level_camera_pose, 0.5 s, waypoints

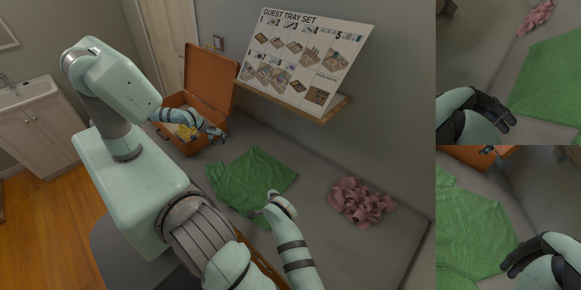R 145 705 356, 2 100 8, 23 -8 97, 30, tips 12 18 105, 17 60 105, 3 61 105. L -47 706 694, 8 100 1, -99 8 -11, 30, tips 12 -18 104, 17 -60 105, 3 -61 105. Base. Camera 836, -5 72 69, 100 7 0
R536676339502600508523492597030t500500500i500500500m500500500 L488677424508600501401508489030t500500500i500500500m500500500 B500500500

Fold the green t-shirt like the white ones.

R537692339502600508523492597029 L488692424508600501401508489030
